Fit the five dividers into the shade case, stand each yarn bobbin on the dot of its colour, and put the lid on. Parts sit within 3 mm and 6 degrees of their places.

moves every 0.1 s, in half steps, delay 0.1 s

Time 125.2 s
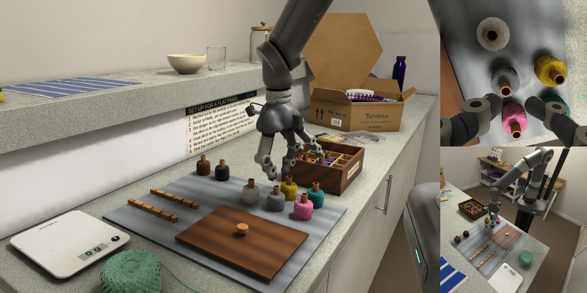C518 R533585450506600505577492563024t500475676i530623659m500523679r470624657e559454375

R500500500500500500500
hold
hold
R502524501
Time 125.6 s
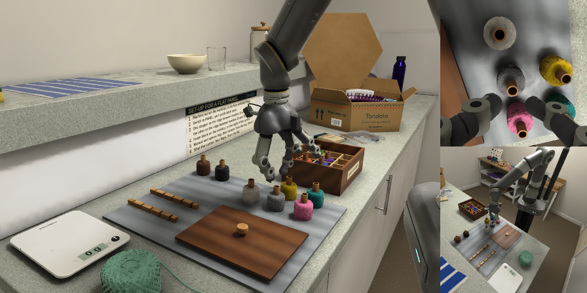C518 R533585449506600505577492563024t500475676i530623659m500523679r470624657e558455374

R502548501
R501550503
R502540501
R503522499
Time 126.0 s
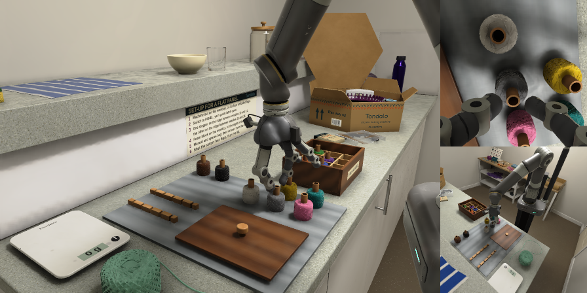C518 R533593449506600505577492563024t500475676i530623659m500523679r470624657e553458376

hold
hold
Rt500505500i500502498m500494500
hold
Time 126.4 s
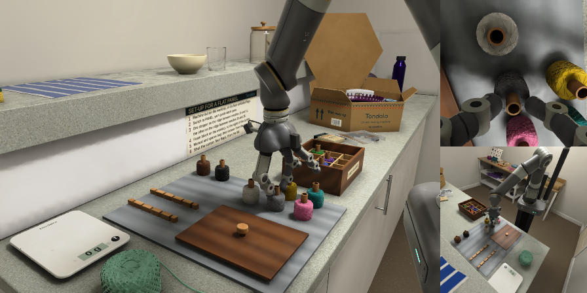C518 R533596449506600505577492563024t500475676i530623659m500523679r470624657e551459377

Rt500505500m500493499
Rt500506500m500493499
Rt500505500m500494500
Rt500502499m500496499r500499501
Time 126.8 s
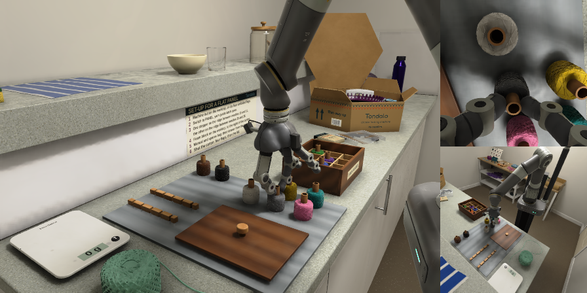C518 R533596449506600505577492563013t500480676i530622660m500517679r470624657e551459377

R500498500t500503498i500499501m500494497r500495504
R500478500i500497503r500493506
R500454500t500506498i500496503m500493497r500493506
R500428500i500496503m500493498r500493505
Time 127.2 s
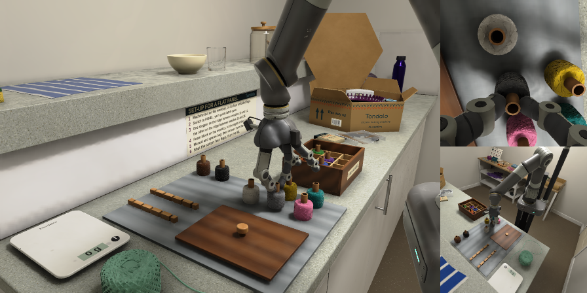C518 R533592449506600505577492563012t500480676i530620662m500515678r470620661e553458377

R503412502i500497503r500492506
R518414516498494499500i500495504r500492505
R540430533498488499500
R560462551498484499500i500499501r500496502
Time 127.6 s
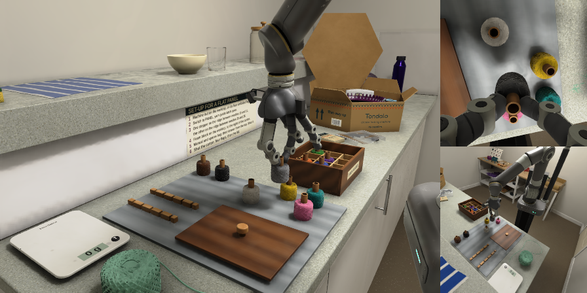C518 R536574451506600506575492566011t500481676i530614666m500516678r470610667e565452373

R573492560498480499500
R577504564501478498500
R579504566501478498500
R580504564500478500500
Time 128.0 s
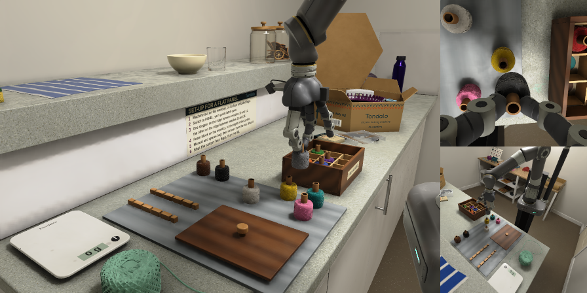C518 R552572465505600506564492577011t500481676i530614666m500516678r470608669e570450378

R578506563500478500500
R580506564500480500500
R579504566502480501500
R576504563502478501500
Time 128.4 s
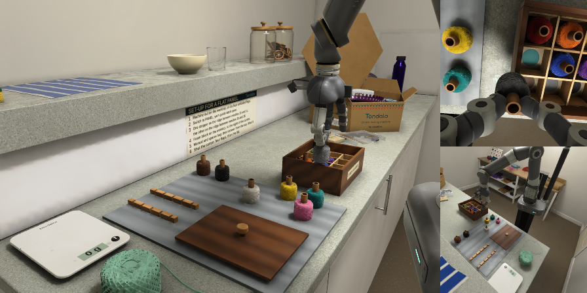C518 R570573479504600506550493586011t500481676i530614666m500516678r470608669e570453389

R573504560501480498500
R561504549501484498500
R544502536502488501500
R522500517
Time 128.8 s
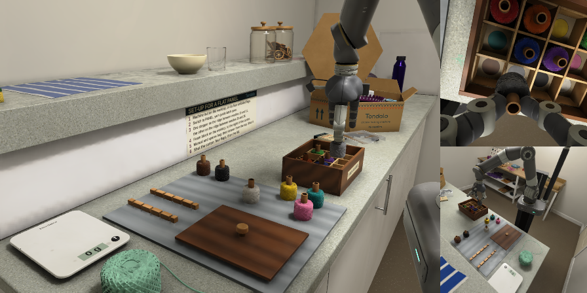C518 R585574491503600506538493592011t500481676i530614666m500516678r470608669e571456400

R506500502501498498500
R498498499
hold
hold
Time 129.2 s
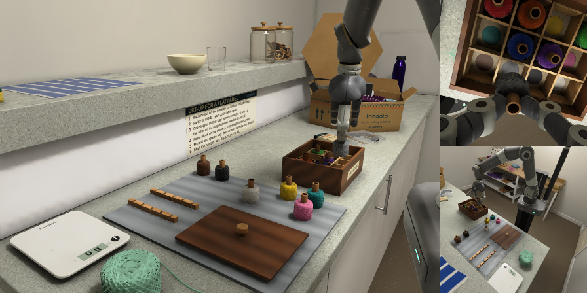C518 R587574492503600507536493593011t500481676i530614666m500516679r470608669e571457402

hold
R501514503
R502530504
R501544503
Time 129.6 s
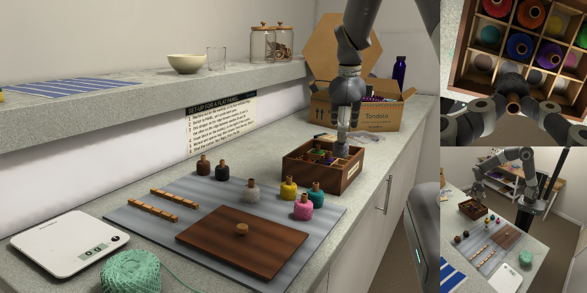C518 R587576492503600507536493593011t500481676i530614666m500516679r470608669e571457403

R500550500
R501552498
R500552500
R500544500
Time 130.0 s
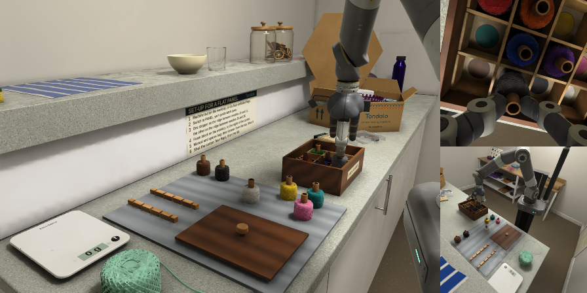C518 R587587493503600506536493593011t500481676i530614666m500516679r470608669e568461408

R500534500
R501522498
R501514498t500504499m500494498
R500506500t500501500m500498500
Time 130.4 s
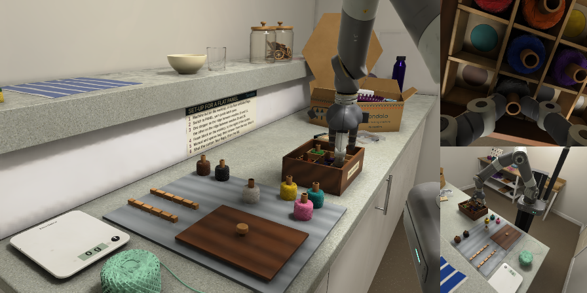C518 R587595492503600507536493593011t500481676i530614666m500516679r470608669e567464413

Rt500499500i500501500m500501500
Rt500498500i500501500m500502500
Rt500496500m500503500
Rt500495500m500504500
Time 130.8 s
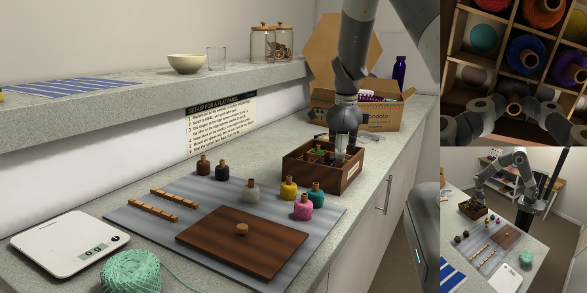C518 R587595493503600507536493593014t500480676i530615665m500518679r470608669e567464413

Rt500495500i500504497m500505500r500508495
Ri500506495r500512492
Rm500501500r500513491
Ri500505496m500500499r500509493
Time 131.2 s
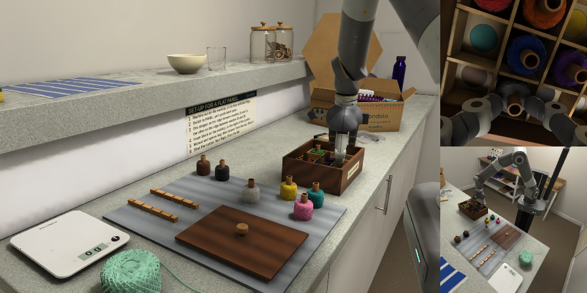C518 R587595493503600507536493593023t500476676i530618663m500522679r470616663e567464413

Rt500499500i500505496r500506495
Ri500505496
Ri500504496
hold
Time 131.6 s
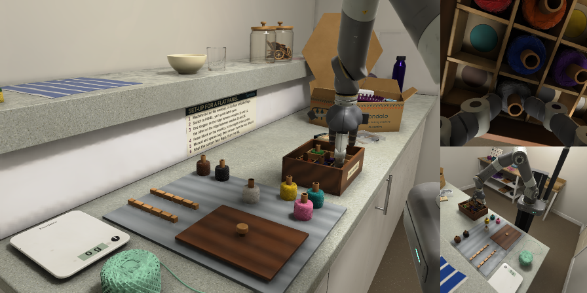C518 R587595493503600507536493593023t500475676i530622659m500522678r470624658e567464413

Rr500501499
R500494500
R500472500
R498446496t500501500
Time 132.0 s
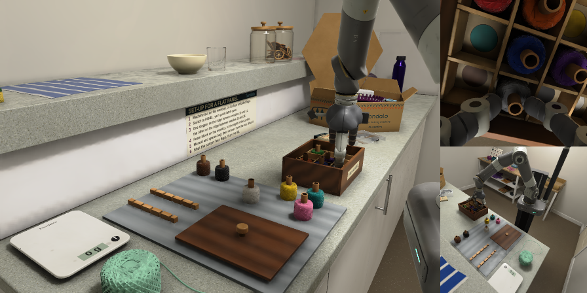C518 R587594493503600507536493593023t500475676i530625657m500522678r470624657e567464413

R489432481
R475434465m500501500
R459464442
R447496423
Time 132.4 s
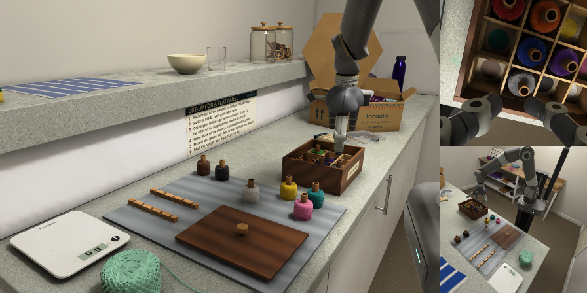C518 R583580487503600508536492593023t500476676i530625657m500522678r470625657e570457402

R442510417
R440510416t500499500
R442508417
R442508417500498500500
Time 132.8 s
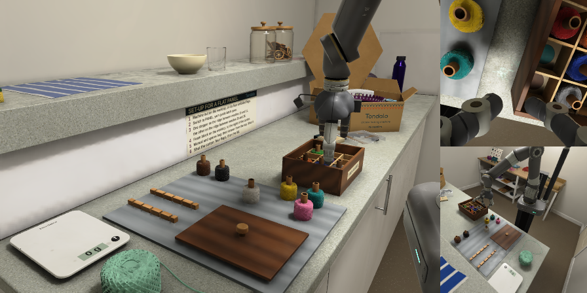C518 R570582469503600507536492593024t500476676i530625657m500523678r470625657e573451388

R444510418
R444510418
R444508418
R446508422
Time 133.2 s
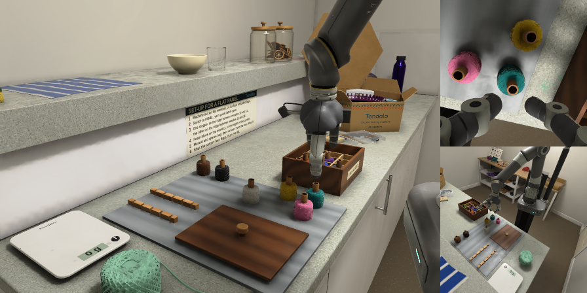C518 R557584450503600508535491593024t500475676i530625657m500523678r470625657e579448378

R456506436
R468504453
R484502477
hold
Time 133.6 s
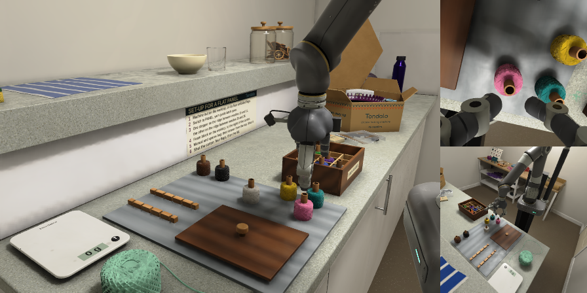C518 R548585438503600508535491593024t500475676i530625657m500523678r470625657e584446374

hold
R500500500
R500504500
R500524500
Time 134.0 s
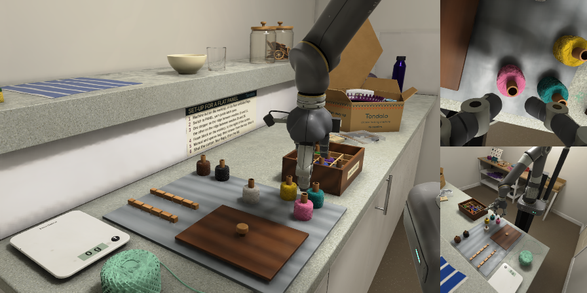C518 R548585438503600508535492593024t500475676i530625657m500523678r470625657e584446373

R502544501e442512505
R501548503e439516506
R501540503e456514509
R502522501e478508507
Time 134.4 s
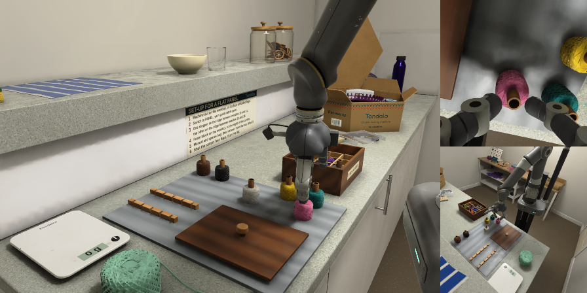C518 R548594438503600507535492593024t500475676i530625657m500523678r470625657e573449375

Re496500502
hold
Rt500505500m500496500
hold
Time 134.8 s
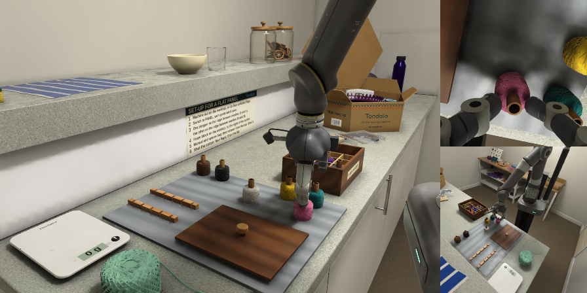C518 R548596438503600507535492593024t500475676i530625657m500522678r470625657e571450376

Rt500505500m500496500
Rt500505500m500495500
Rt500505500
Rt500505500m500495500
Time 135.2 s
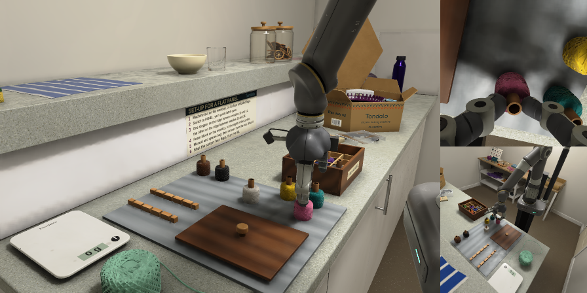C518 R548596438503600508535492593014t500481676i530625657m500518678r470625657e571450376

Rt500502499i500499501m500497499r500499501
Rt500503498i500494505m500495498r500496504
R500498500i500493506r500494505
R500476500t500505498i500492506m500493498r500493506
R500450500i500492506m500494498r500492506
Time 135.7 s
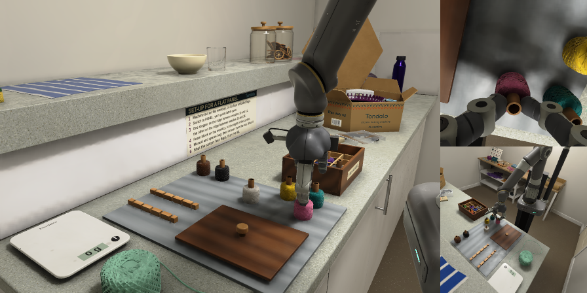C518 R548595438503600507535492593012t500481676i530619661m500517678r470620660e571450376

R501426498i500492505r500492506
R502412504500498500500i500494504r500492506
R514416526500492500500i500495504r500494504
R527432551499486497500
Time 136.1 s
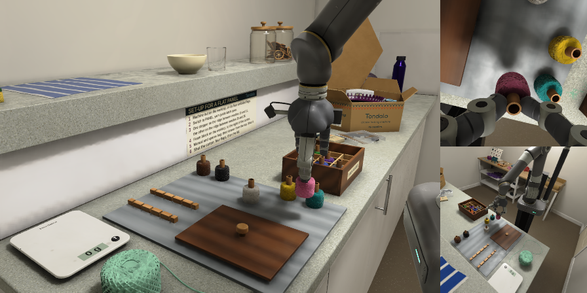C518 R548578439502600508534492594012t500481676i530611667m500516678r470611667e590446373

R537464572499478497500
R541492584498474499500
R547502590498472499500
R549504594501472498500
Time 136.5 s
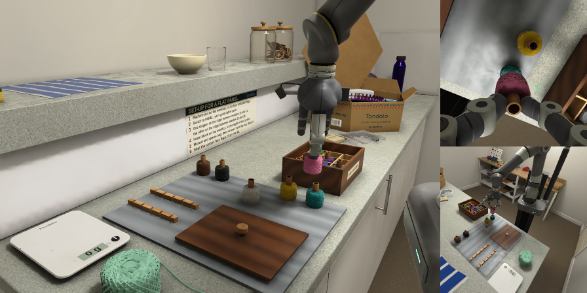C518 R557571455501600507517493598012t500481676i530609669m500516678r470609669e590446374

R549504594503472499500
R549504594502470501500
R549504594500470500500
R549504594500472500500
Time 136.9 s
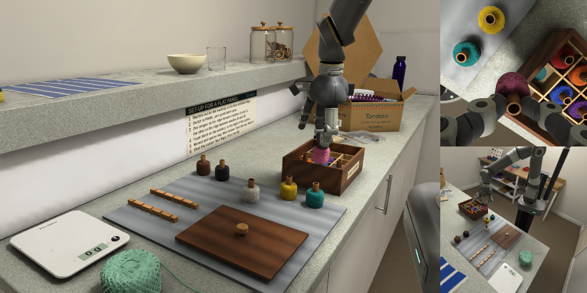C518 R568572476500600507495493600012t500481676i530609669m500516678r470609669e574450385

R547504593502472501500
R548502591503470499500
R548502591503470499500
R547502593502472501500
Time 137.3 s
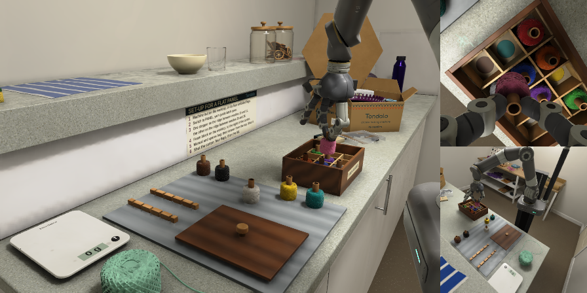C518 R579573497498600507473493596012t500481676i530609669m500516678r470609669e569458403

R547504593502472501500
R545504589503474499500
R537502572503478499500
R528500552502482501500
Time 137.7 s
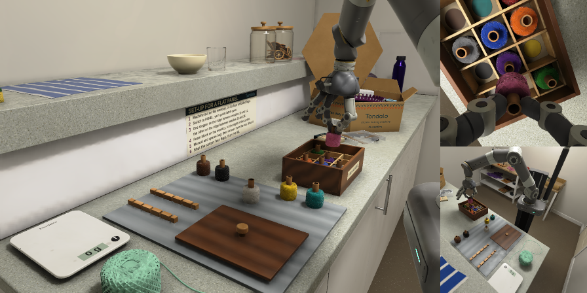C518 R590574516497600506453493588012t500481676i530609669m500516678r470609669e573467421

R515498529
hold
R498498499
hold
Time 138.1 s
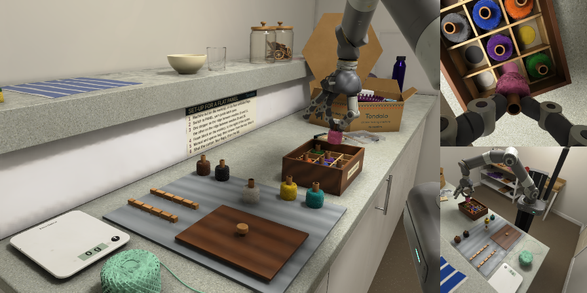C518 R593574522496600506448493585012t500481676i530609669m500516678r470609669e576471427

hold
R500500500
R500506500
R499520502
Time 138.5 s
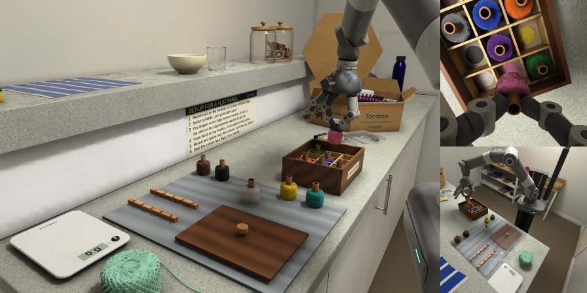C518 R593574522496600506448492585012t500481676i530609669m500516678r470609669e576471427

R501534503
R501546503e491520518
R500552500e490522520
R498554499e494518517
